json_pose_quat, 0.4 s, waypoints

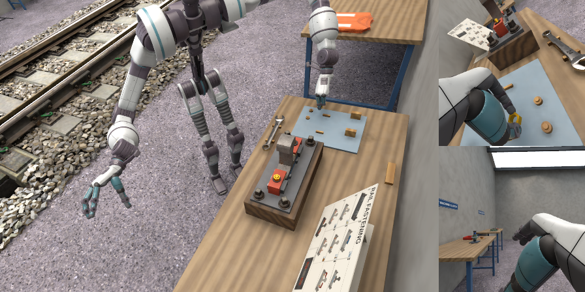R 613 -670 274, 77 -22 -60, 21 -79 57, 119, tips 21 -14 152, 30 130 154, 6 130 155. L 445 475 81, 4 1 -100, -73 69 -3, 9, tips 22 -36 153, 24 -75 154, 9 -55 78. Base. Camera 1362 -418 1112, -67 20 -71, 44 88 -17
{"right": {"position": [0.613, -0.670, 0.274], "rotation": [0.230, 0.865, 0.226, 0.385], "gripper": 0.119, "thumb": [0.021, -0.014, 0.152], "index": [0.030, 0.130, 0.154], "middle": [0.006, 0.130, 0.155]}, "left": {"position": [0.445, 0.475, 0.081], "rotation": [0.023, -0.396, 0.918, -0.004], "gripper": 0.009, "thumb": [0.022, -0.036, 0.153], "index": [0.024, -0.075, 0.154], "middle": [0.009, -0.055, 0.078]}, "base": [0.000, 0.000, 0.000]}

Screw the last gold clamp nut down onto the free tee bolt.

{"left": {"position": [0.490, 0.403, 0.126], "rotation": [0.064, -0.571, 0.818, -0.031], "gripper": 0.000, "thumb": [0.023, -0.046, 0.150], "index": [0.025, -0.065, 0.151]}}
